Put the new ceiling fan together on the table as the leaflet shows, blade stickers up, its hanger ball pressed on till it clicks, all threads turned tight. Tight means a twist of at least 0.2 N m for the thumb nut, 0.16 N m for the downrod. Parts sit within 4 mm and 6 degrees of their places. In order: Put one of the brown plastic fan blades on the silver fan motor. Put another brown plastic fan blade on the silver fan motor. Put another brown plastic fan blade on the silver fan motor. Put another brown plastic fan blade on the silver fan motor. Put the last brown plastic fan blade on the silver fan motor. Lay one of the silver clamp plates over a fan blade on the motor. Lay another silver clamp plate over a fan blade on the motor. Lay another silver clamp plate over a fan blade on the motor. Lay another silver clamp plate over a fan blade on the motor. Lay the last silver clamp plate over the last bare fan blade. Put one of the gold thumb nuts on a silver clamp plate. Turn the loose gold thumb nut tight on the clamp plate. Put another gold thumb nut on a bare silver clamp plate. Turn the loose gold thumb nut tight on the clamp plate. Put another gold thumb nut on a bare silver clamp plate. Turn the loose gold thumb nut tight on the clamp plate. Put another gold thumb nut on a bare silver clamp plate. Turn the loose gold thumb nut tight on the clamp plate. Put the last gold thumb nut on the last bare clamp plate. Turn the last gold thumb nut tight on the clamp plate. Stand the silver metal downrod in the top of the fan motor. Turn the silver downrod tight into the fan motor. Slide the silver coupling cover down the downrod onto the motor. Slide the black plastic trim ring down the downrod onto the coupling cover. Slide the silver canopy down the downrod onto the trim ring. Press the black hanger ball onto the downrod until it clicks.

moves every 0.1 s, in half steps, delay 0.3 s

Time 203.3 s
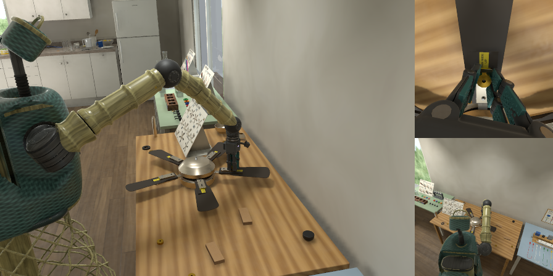C522 R523709664500600500450500414023e454572607

R500502500500614500500
R500502500499614498500
R500502500497614499500
R500502500497614499500
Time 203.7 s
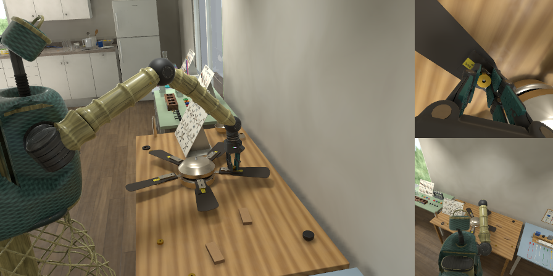C522 R523709664500600500402500482023e446572617

R500502500500606500500
R500502500500566500500
hold
R500502500498504501500
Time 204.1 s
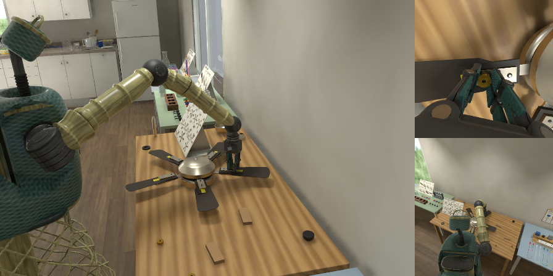C522 R523709664500600500422500562023e438575627

hold
hold
R498502501499498498512
R498502501499492498500
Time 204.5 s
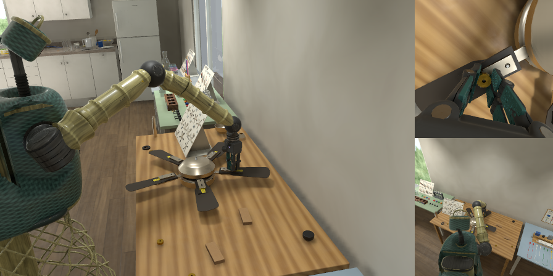C522 R523709664500600500444500583023e435577630

R498502501498454501500
R500502500498412501500
R501502497500392500500
R499502498500388500500e539482452
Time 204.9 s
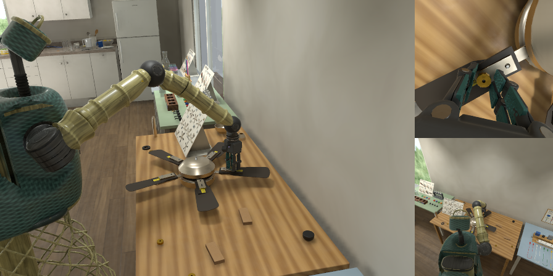C522 R523709664500600500442500581035e435576631

R499502498500390500500
R500502500500390500500
R499502498498390501500
R499500498498390501500
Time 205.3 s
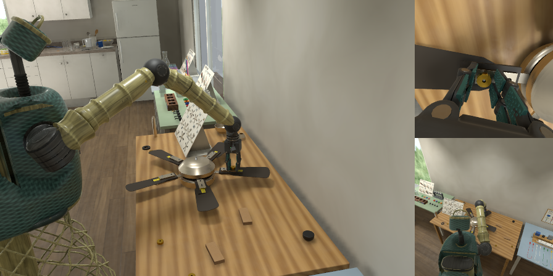C522 R523709664500600499402500522035e441573623

R501502497500390500500
R502500499500390500500
R500500500500390500500e541506449
R500500500501390502500
